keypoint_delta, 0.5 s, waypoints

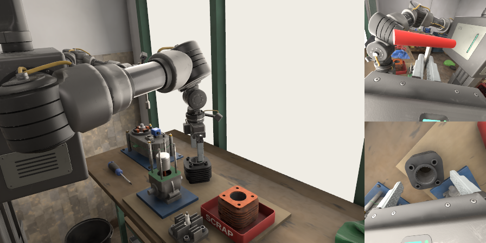R 28 437 921, 0 100 0, 16 0 -99, 110. L -152 172 1000, 25 0 -97, -97 0 -25, 9. Base. Camera 565, -2 32 95, 100 6 0

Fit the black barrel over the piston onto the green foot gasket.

R498570501499501500500501500 L499500501505499501496499498 B500500500
